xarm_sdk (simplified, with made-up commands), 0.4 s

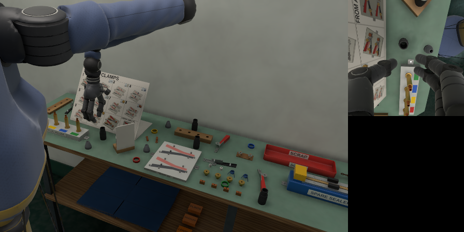R 555 -297 131, -4 2 -100, -86 51 4, 38, tips 0 -31 177, 15 30 178, -15 29 178. Base. Camera -736 -442 863, 85 -16 -49, -16 -99 6
arm.set_servo_cartesian([554.8, -296.9, 130.5, 177.4, 0.0, -120.9])
arm.set_gripper_position(210)
arm.move_thumb(0.0, -30.7, 176.9)
arm.move_index(15.2, 29.5, 178.3)
arm.move_middle(-15.2, 29.2, 177.9)
base.move(0.0, 0.0, 0.0)

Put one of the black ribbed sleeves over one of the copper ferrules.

arm.set_servo_cartesian([542.7, -328.9, 106.5, 177.9, 0.4, -121.1])
arm.set_gripper_position(211)
arm.move_thumb(0.0, -31.5, 176.8)
arm.move_index(15.2, 29.7, 178.3)
arm.move_middle(-15.2, 29.3, 177.9)
